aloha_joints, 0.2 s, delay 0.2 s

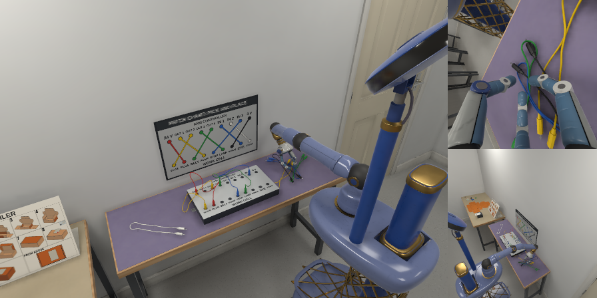R joints -2 86 -46 35 35 110 -21, 525 -107 53, -68 3 -74, 74 -4 -68, 27, tips 0 -21 147, 18 11 146, -19 11 147. Torso joints 592. Base. Camera -408 974 1157, 69 -44 -57, -57 -82 -6
[-0.038, 1.506, -0.800, 0.615, 0.606, 1.912, -0.367, 0.19, 0.000, -0.021, 0.147, 0.018, 0.011, 0.146, -0.019, 0.011, 0.147, 0.592, 0.000, 0.000, 0.000]

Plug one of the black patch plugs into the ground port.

[-0.084, 1.469, -0.807, 0.731, 0.593, 1.850, -0.411, 0.19, 0.000, -0.021, 0.146, 0.019, 0.011, 0.146, -0.019, 0.011, 0.147, 0.592, 0.000, 0.000, 0.000]
